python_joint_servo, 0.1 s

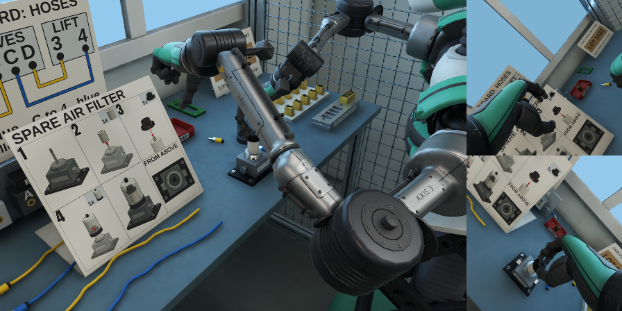R joints 105 21 -93 110 59 -86 90, 471 53 117, 1 1 -100, 100 4 1, 14, tips 15 31 124, 24 61 126, 6 60 125, -10 41 57, -22 41 52. L joints 93 73 -60 110 91 -53 -3, 559 233 291, 41 -13 -90, -70 59 -40, 50, tips 15 -14 125, 23 -79 126, 6 -79 125, -10 -40 66, -21 -39 59. Torso joints 230. Base. Camera 159 839 627, 35 -75 -56, -91 -42 -1
right.servo_j([1.840, 0.363, -1.615, 1.928, 1.026, -1.496, 1.563])
right.gripper.move(0.014)
right.move_thumb(0.015, 0.031, 0.124)
right.move_index(0.024, 0.061, 0.126)
right.move_middle(0.006, 0.060, 0.125)
right.move_ring(-0.010, 0.041, 0.057)
right.move_little(-0.022, 0.041, 0.052)
left.servo_j([1.622, 1.272, -1.047, 1.913, 1.583, -0.926, -0.052])
left.gripper.move(0.050)
left.move_thumb(0.015, -0.014, 0.125)
left.move_index(0.023, -0.079, 0.126)
left.move_middle(0.006, -0.079, 0.125)
left.move_ring(-0.010, -0.040, 0.066)
left.move_little(-0.021, -0.039, 0.059)
torso.move(0.230)
base.move(0.000, 0.000, 0.000)

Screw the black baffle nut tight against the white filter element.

right.servo_j([1.855, 0.196, -1.630, 1.785, 1.087, -1.759, 1.943])
right.gripper.move(0.000)
right.move_thumb(0.018, 0.051, 0.117)
right.move_index(0.022, 0.047, 0.121)
right.move_middle(0.005, 0.051, 0.121)
right.move_ring(-0.010, 0.042, 0.056)
right.move_little(-0.021, 0.041, 0.051)
left.servo_j([1.620, 1.272, -1.048, 1.912, 1.584, -0.924, -0.053])
left.move_ring(-0.010, -0.040, 0.065)
left.move_little(-0.022, -0.040, 0.059)
